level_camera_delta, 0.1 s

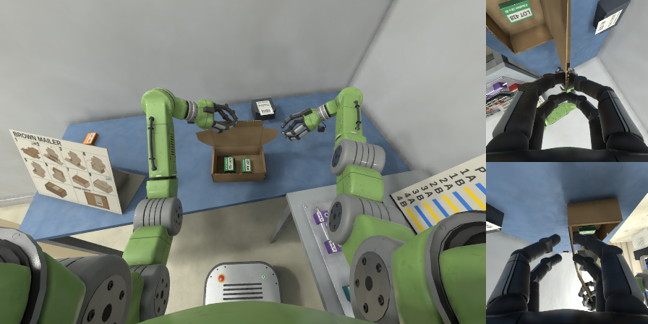R 190 596 564, -74 67 5, -7 -1 -100, 18, tips 18 -17 146, 18 17 147, -18 17 147, -18 -17 146. L -44 478 506, 75 57 33, -4 -47 88, 0, tips 17 5 145, 18 -7 144, -18 -4 146, -18 6 146. Base. Head -2 56. Camera 771, 0 83 56, 100 0 0

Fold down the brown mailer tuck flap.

R500501502500500500500t500500500i500500500m500500500r500500500 L500529492512501501501t501475484i500534477m500535474r500465475 B500500500
